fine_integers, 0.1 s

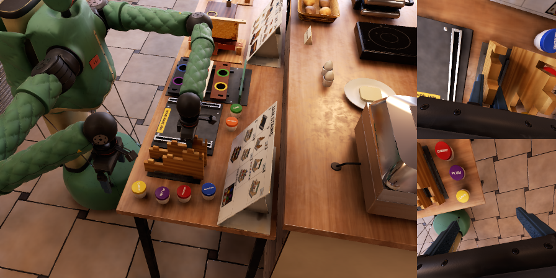R 483 -661 263, 0 0 -100, 0 -100 0, 110. L 661 -379 121, 0 0 -100, 0 -100 0, 12. Base. Camera 863 -1237 1150, -10 65 -75, 98 17 2
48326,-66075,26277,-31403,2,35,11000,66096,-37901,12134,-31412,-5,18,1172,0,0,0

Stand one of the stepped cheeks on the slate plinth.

48329,-66079,26273,-31412,2,31,11000,66147,-37937,12504,-31418,-5,17,0,-6,20,1
